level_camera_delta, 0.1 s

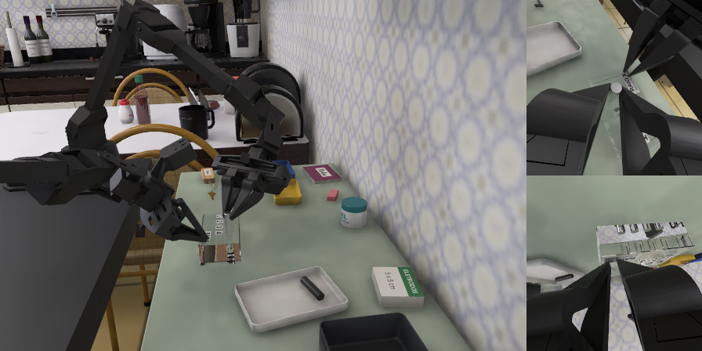R -114 355 652, 67 69 28, -38 0 93, 9. L -68 337 691, -39 63 -67, -86 1 50, 12. Camera 410, -1 36 93, 100 3 0

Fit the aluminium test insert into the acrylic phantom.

R500500500500500500500 L500508500500500500490
